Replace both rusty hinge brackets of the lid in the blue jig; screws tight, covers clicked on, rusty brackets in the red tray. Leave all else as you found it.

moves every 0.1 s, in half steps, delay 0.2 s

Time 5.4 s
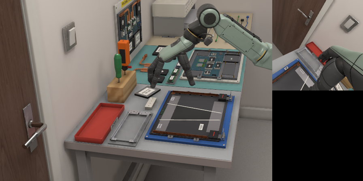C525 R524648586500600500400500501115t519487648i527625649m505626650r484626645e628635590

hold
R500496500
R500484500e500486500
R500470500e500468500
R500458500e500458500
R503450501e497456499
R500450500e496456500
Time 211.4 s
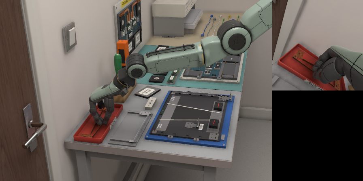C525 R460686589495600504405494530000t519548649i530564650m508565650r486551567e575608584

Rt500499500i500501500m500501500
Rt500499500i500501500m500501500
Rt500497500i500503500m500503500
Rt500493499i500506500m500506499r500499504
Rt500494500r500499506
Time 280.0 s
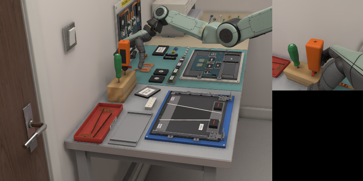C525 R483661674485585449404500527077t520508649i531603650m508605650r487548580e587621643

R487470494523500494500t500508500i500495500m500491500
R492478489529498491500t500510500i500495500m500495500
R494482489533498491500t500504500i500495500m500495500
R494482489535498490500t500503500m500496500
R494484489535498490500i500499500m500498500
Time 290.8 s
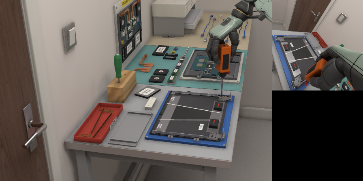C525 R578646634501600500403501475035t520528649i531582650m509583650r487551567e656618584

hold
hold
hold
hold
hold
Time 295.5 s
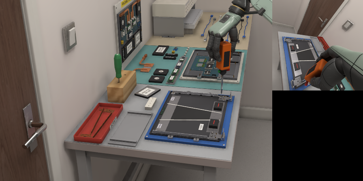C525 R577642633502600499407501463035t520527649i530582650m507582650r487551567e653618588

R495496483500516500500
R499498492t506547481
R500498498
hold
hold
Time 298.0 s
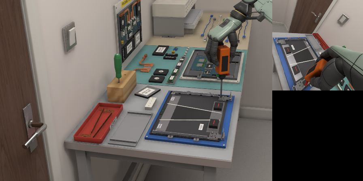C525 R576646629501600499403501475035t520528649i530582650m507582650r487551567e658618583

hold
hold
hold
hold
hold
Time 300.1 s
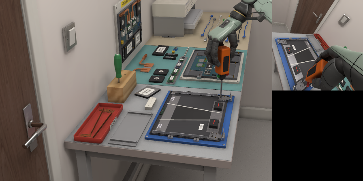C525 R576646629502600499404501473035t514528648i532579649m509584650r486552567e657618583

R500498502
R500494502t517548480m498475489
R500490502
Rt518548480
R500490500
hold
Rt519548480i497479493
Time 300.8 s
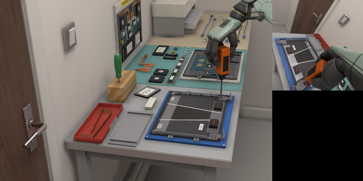C525 R576646629502600499404501473035t515528648i531580650m509584650r487552567e657618583

R500490500502500500500
R500488500502492500500
R500488500500482500500t519548479
R502488500500478502500t508547481m499477490
R502488500500482502500
R502488500500488500500
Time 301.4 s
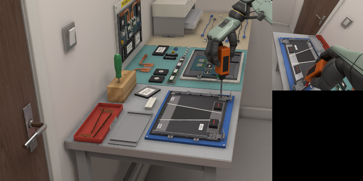C525 R576646629502600499408501461035t520527649i530581650m508582650r487551567e655618586

R504494497500494498500
hold
hold
hold
hold
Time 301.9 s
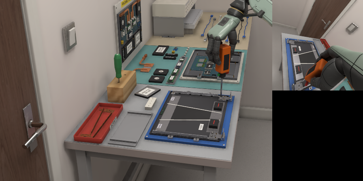C525 R576644629502600500411501454035t519528648i530582650m509582650r487551567e653618588

R500494500500506500500
R500488500500514500500
R500482500500522500500
R500480500500526500500
R500482500500522500500
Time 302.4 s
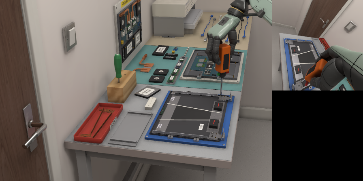C525 R576643629502600499408501461035t519528648i530582650m509582650r487551567e654618586

R500486500500516500500
hold
hold
hold
R496496490
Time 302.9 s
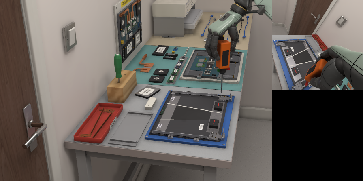C525 R576640629502600499403502475035t519528648i530582650m509582650r487551567e656618585

R493496479
R486496462
R477496447
R471494432
R465494419
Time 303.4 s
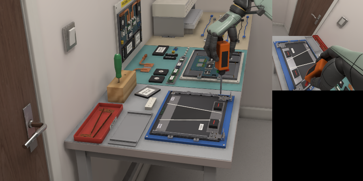C525 R574640623502600499403502475035t519528648i530582650m509582650r487551567e658618583

R463494409
R464494402
R470496401498500502500t507547481i498477492m498477490
R472498403
R477498404
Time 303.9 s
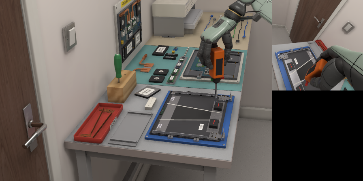C525 R564639599502600500403502475035t519528648i530582650m509582650r487551567e663618582

R481500404
R485502405
R485502407
R489502421498500502500
R490502439
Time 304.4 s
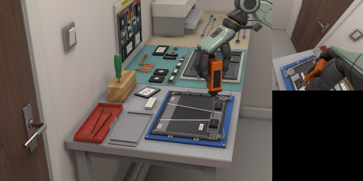C525 R559639573502600500403502475035t520528648i531582650m509582650r487551567e663618585

R494508462
R497514484
R501510496
R502502500498500500500
hold
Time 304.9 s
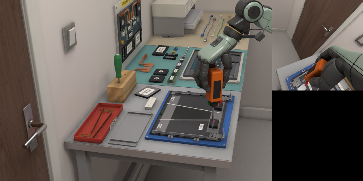C525 R557642561501600499403501475035t520528648i531582650m509582650r487551567e663618586

hold
R498504500
R498510500
R500512502
R502510502
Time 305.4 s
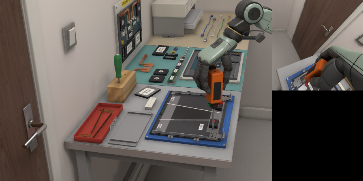C525 R557643561501600499403501475035t520528648i531582650m509582650r487551567e663618586

R502510500
R500510500
R500514500
R500518500
hold
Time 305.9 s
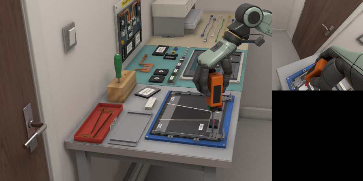C525 R557645561501600498403500475035t520528648i531582650m509582650r487551567e664618586

hold
Rt505546482m498478491
hold
hold
hold
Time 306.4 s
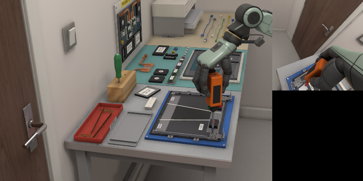C525 R557646561501600498403500475035t520528648i531582650m508582650r487551567e664618586

hold
hold
hold
hold
hold
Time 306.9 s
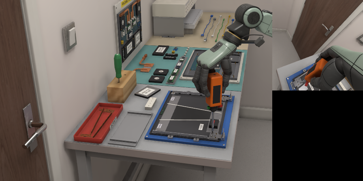C525 R557646561501600498403500475035t520528648i531582650m508582650r487551567e664618586

hold
hold
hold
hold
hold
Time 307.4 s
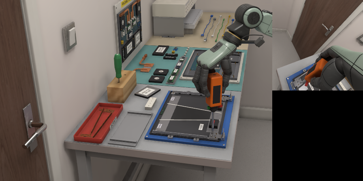C525 R557646561501600498403500475035t520528648i531582650m508582650r487551567e664618586

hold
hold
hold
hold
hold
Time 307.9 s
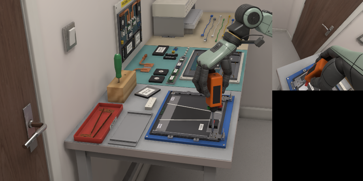C525 R557646561501600498403500475035t520528648i531582650m508582650r487551567e664618586

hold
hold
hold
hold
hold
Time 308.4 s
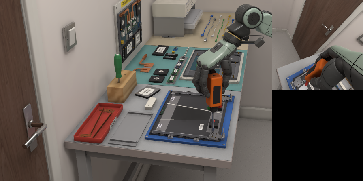C525 R557646561501600498403500475035t520528648i531582650m508582650r487551567e664618586

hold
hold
R502512500500502500500
hold
hold
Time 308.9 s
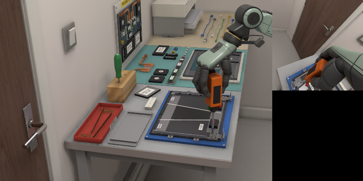C525 R557646561501600498403500474035t517528648i531581650m508583650r487551567e664618587

R500512502t510546482m499476490
hold
hold
Rt513546482m498475490
hold
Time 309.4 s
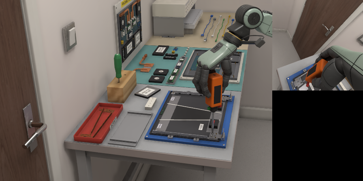C525 R557646561500600498403500474035t514528648i532580649m509584650r487552567e664618586

Rt515547481i496480493
hold
Rt516547481
hold
hold
Rt517547481i497479493
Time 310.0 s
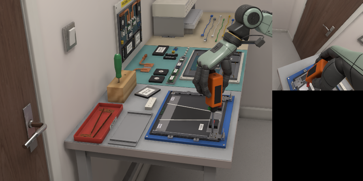C525 R557646561501600498404500473035t514528648i531580649m509584650r486552567e664618586

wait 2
R500506502t518547481m498474489
R500500502
R500494502
R500490500t519548480
R500490500
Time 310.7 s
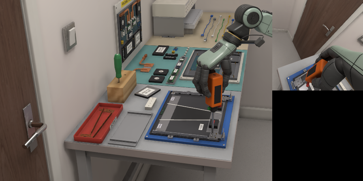C525 R557646561501600498404501473035t515528648i531580650m510584650r487552567e664618586

hold
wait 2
R500490500500498500500t520548480
R500488500500490502500
R500488500500482502500
R502488500500478500500
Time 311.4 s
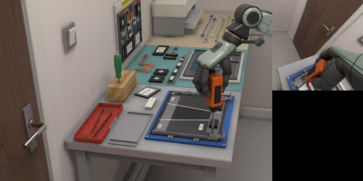C525 R557646561501600498405500470035t517528648i531580650m510583650r487551567e664618586

R502488500500482500500i496477492
R502488500500488500500
hold
Rt501547481i498477492m498479491
hold
